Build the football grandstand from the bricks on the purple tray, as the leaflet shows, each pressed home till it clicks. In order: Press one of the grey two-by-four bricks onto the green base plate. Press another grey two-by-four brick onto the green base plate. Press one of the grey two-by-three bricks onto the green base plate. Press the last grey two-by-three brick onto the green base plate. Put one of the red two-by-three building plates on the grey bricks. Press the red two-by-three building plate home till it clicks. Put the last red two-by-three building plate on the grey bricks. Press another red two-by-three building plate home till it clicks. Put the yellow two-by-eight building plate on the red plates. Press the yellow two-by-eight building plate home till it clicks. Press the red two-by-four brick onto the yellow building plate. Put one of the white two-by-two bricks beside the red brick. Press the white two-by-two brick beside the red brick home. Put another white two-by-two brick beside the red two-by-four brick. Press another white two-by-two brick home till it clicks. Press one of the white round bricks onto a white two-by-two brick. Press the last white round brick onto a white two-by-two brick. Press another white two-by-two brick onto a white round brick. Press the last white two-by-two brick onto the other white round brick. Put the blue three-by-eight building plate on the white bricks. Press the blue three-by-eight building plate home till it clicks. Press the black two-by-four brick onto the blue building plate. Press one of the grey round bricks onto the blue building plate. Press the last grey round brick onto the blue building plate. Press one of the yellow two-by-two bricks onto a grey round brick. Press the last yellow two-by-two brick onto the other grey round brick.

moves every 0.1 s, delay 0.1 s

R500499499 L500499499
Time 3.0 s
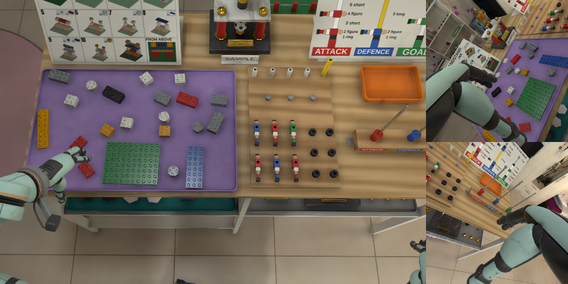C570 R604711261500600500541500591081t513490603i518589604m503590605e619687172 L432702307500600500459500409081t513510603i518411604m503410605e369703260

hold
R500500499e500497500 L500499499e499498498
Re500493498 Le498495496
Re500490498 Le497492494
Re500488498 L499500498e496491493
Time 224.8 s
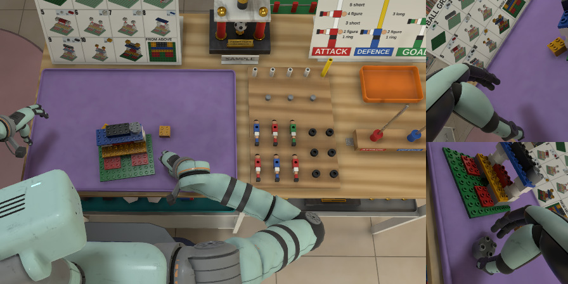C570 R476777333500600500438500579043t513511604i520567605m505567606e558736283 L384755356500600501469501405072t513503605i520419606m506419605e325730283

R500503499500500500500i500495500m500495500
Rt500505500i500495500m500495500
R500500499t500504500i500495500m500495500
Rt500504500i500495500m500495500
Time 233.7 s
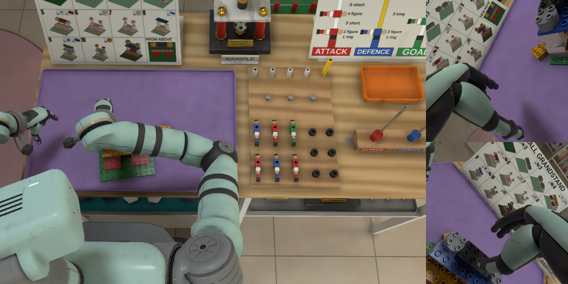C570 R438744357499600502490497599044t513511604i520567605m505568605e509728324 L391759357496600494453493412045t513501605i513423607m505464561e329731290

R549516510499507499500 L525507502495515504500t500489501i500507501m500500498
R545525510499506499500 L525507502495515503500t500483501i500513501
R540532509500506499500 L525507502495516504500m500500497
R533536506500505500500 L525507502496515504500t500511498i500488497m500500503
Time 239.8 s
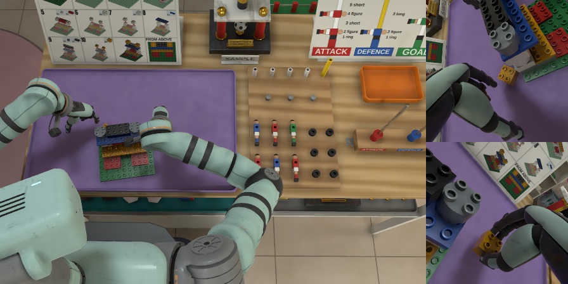C570 R468767363500600501501499600027t513520604i520559605m506559605e535735310 L410769364473595485417469453049t513503605i513418605m505464562e349730313

R480452493500495500500e484484522
R476456491500494500500
R475468490500493500500
R478483491500493500500
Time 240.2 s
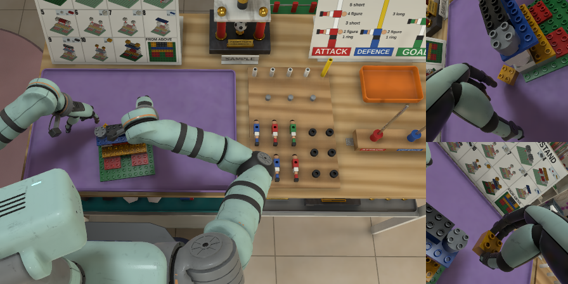C570 R460749361500600501495499600027t513520604i520559605m506559605e529728319 L410769364473595485417469453049t513503605i513418605m505464562e349730313

R484501494500495500500
R491515496
R497516497500499500500
R499511498
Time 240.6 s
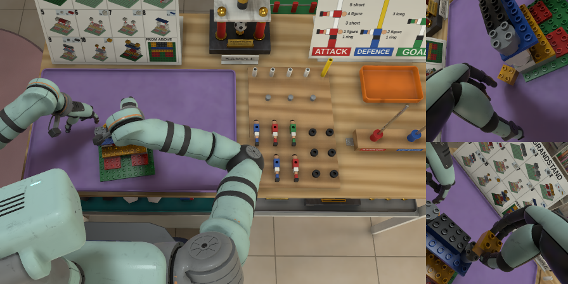C570 R451747358500600500486500599027t513520604i520559605m506559605e524728321 L410769364473595485417469453049t513503605i513418605m505464562e349730313

R500505499
hold
hold
hold
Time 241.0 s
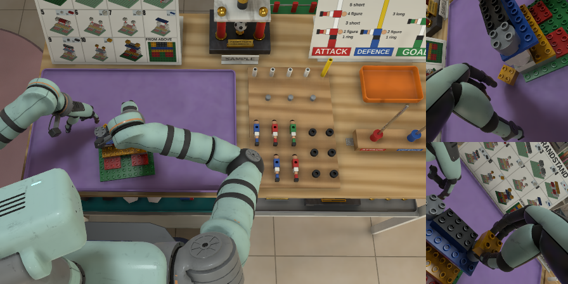C570 R451750358500600500486500599027t513520604i520559605m506559605e524730319 L410769364473595485417469453049t513503605i513418605m505464562e349730313

R501500498500501501500
R500501498
R500502498
R500502499
R501501499
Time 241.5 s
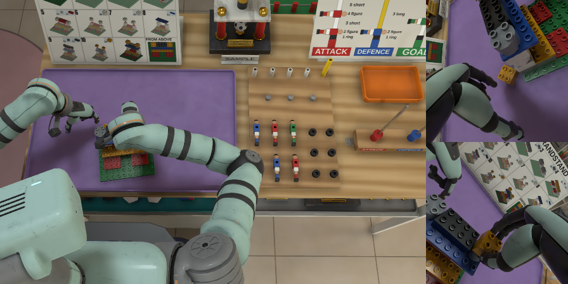C570 R451751358499600500486500599027t513520604i520559605m506559605e524730319 L410769364473595485417469453049t513503605i513418605m505464562e349730313

R501501499
R500501499
hold
Rt502517496
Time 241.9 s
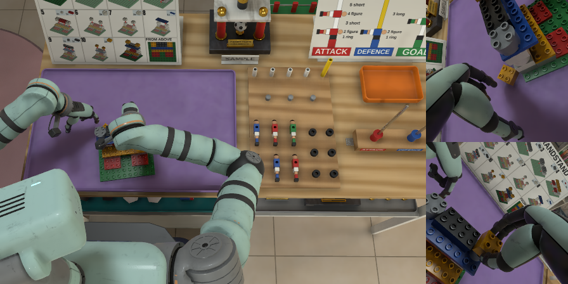C570 R451752358499600500486500599026t513520604i520558605m506559605e524731319 L410769364473595485417469453049t513503605i513418605m505464562e349730313

hold
R501501499t503520494i499490498m499490497
R501503499t504530489i498485496m499485495
R500504499t504531488m499485494
R500505499t504532488i498484495m499484494
R501506499
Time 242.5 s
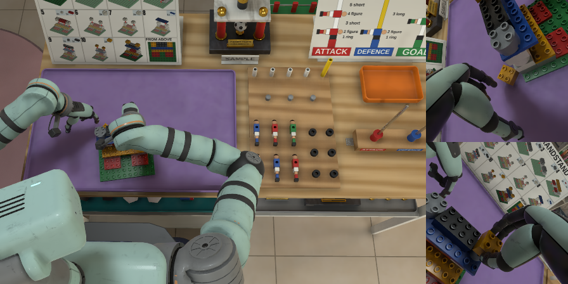C570 R451752358499600501486499599026t513520604i520558605m505558605e524731318 L410769364473595485417469453049t513503605i513418605m505464562e349730313

hold
hold
R501501499
R501498499500500500500t503525492i499488497m500488496
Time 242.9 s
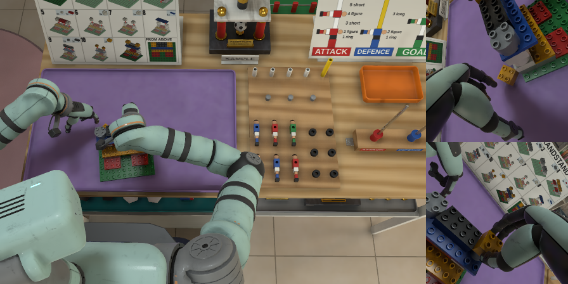C570 R451753358499600501486499599025t513520604i520558605m505558605e524731318 L410769364473595485417469453049t513503605i513418605m505464562e349730313

R501498499t501509498i500496499m500496499
R501498498t500499500i500501500m500501500
R500498498
Rt500498500i499502500m500501500
